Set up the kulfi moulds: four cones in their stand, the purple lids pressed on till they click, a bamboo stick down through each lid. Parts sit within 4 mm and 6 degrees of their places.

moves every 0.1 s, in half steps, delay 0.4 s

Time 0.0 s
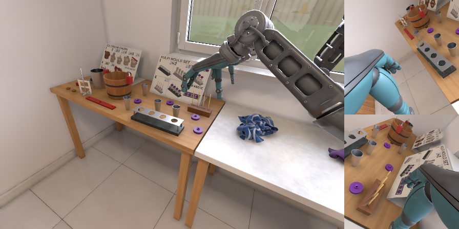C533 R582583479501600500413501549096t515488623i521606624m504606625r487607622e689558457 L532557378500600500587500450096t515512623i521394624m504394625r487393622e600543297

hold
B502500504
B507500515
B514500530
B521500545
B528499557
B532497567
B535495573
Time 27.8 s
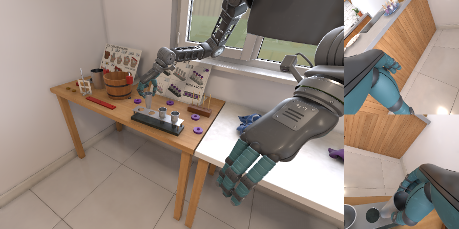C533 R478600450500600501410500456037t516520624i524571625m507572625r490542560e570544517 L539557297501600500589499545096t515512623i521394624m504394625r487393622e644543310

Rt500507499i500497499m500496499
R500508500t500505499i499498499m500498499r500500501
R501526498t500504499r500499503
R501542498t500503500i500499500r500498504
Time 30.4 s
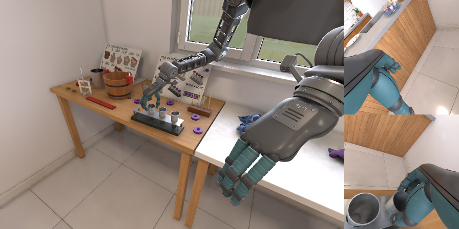C533 R481616448500600501410500456047t515516625i524577626m506578626r490541563e573548511 L539557297500600500589500545096t515512623i521394624m504394625r487393622e645543310

R500454500
R500474500
hold
hold
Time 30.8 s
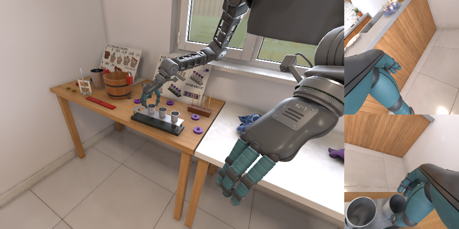C533 R481611447500600500410500456047t515516625i524577626m506578626r490540566e573547512 L539557297500600500589500545096t515512623i521394624m504394625r487393622e645543310

hold
Re507506492
Re518514477
R500500500e526520466
Re523518468
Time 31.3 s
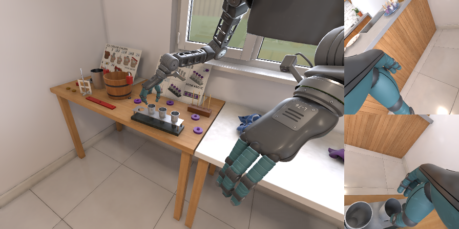C533 R481606447500600501410500456047t515516625i524577626m506578626r490540566e573546514 L539557297500600500589500545096t515512623i521394624m504394625r487393622e645543310

hold
hold
R493500527500506500500t500497500i500504500m500503500
R488502555500512500500t500492500i500509500m500509500
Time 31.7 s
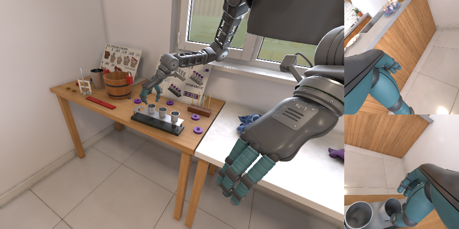C533 R481606447500600500410500456047t515516625i524577626m506578626r490540566e576549510 L539557297500600500589500545096t515512623i521394624m504394625r487393622e645543310

R481504582500516500500t500492500
R477502595500518500500
R475502601500520500500i500502500
R474502603500520500500
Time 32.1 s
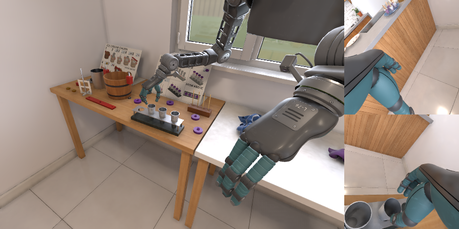C533 R481606449500600500410500457048t515515625i524578626m506578626r490540566e578550508 L539557297500600500589500545096t515512623i521394624m504394625r487393622e645543310

R474502603500520500500
R474504603500520500500
R474504603500520500500
R474502603500520500500
